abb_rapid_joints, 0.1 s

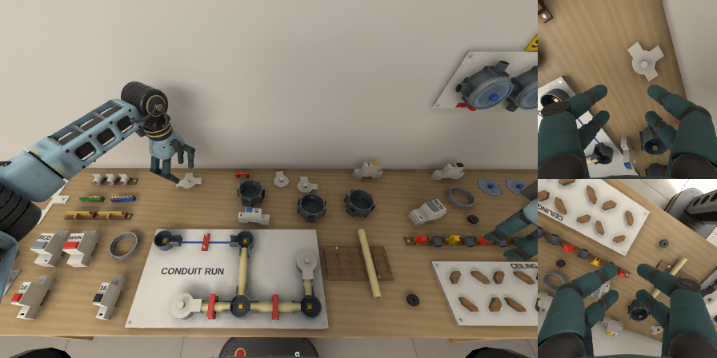R joints 89 111 -85 127 93 -93 -103, 299 -443 1071, 0 1 -100, -48 87 1, 22, tips 18 -19 131, 19 19 131, -19 19 131, -19 -19 131. L joints 67 41 -68 77 -107 92 6, 553 257 975, -1 -1 -100, 90 -44 -1, 46, tips 19 31 131, 19 -31 131, -19 -31 131, -19 31 131. Torso joints 784. Base. Head 0 52. Camera 128 -1 1477, 61 0 -79, 0 -100 0
T_ROB_R: MoveAbsJ [88.8,111.3,-84.9,127.5,93.1,-92.6,-102.7], vmax, fine, tool0;
T_ROB_R: g_MoveTo 21.6;
T_ROB_R: Set_thumb [18.3,-18.9,131.1];
T_ROB_R: Set_index [18.6,18.9,131.2];
T_ROB_R: Set_middle [-18.6,18.8,131.0];
T_ROB_R: Set_ring [-18.6,-19.1,130.8];
T_ROB_L: MoveAbsJ [67.2,41.2,-68.4,76.6,-107.4,91.9,5.5], vmax, fine, tool0;
T_ROB_L: g_MoveTo 46.0;
T_ROB_L: Set_thumb [19.0,31.0,130.9];
T_ROB_L: Set_index [18.6,-31.1,130.8];
T_ROB_L: Set_middle [-18.6,-31.0,131.0];
T_ROB_L: Set_ring [-18.6,31.1,130.6];
Set_torso [783.8];
Set_base [0.0,0.0,0.0];
Set_head [-0.1,52.1];

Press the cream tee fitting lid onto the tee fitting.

T_ROB_R: MoveAbsJ [88.8,111.2,-84.9,127.4,93.1,-92.6,-102.7], vmax, fine, tool0;
T_ROB_R: g_MoveTo 21.2;
T_ROB_R: Set_index [18.6,19.0,131.2];
T_ROB_R: Set_middle [-18.6,18.9,131.0];
T_ROB_R: Set_ring [-18.6,-19.2,130.8];
T_ROB_L: MoveAbsJ [68.0,35.9,-67.9,67.9,-109.8,91.1,22.6], vmax, fine, tool0;
T_ROB_L: g_MoveTo 46.3;
T_ROB_L: Set_thumb [19.1,31.2,130.9];
T_ROB_L: Set_index [18.6,-30.9,130.8];
T_ROB_L: Set_middle [-18.6,-30.5,131.0];
Set_base [0.1,0.0,0.0];
